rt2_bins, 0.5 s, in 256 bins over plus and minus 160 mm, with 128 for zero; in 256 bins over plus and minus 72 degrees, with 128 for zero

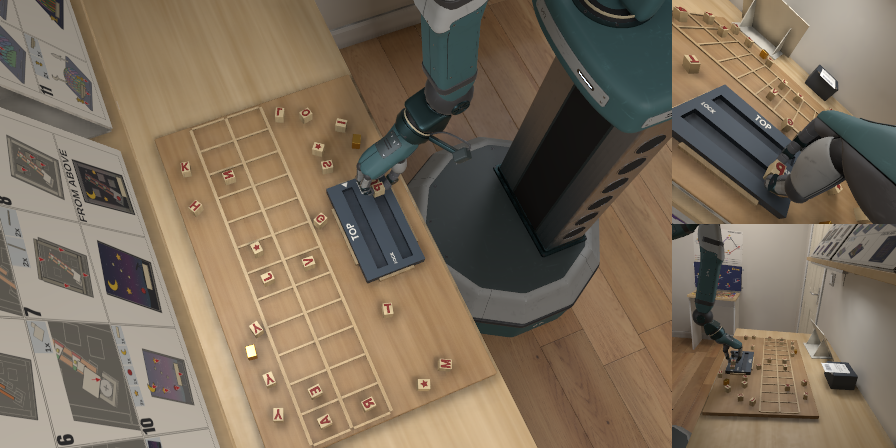R 446 47 62, 0 5 -100, 100 0 0, 7, tips 16 31 124, 15 63 126, 7 44 71. Base. Camera 753 526 1206, -17 -35 -92, -92 38 2

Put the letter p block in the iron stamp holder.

0 128 128 120 128 128 128 255 128 128 128 128 128 128 128 128 128 128 128 128
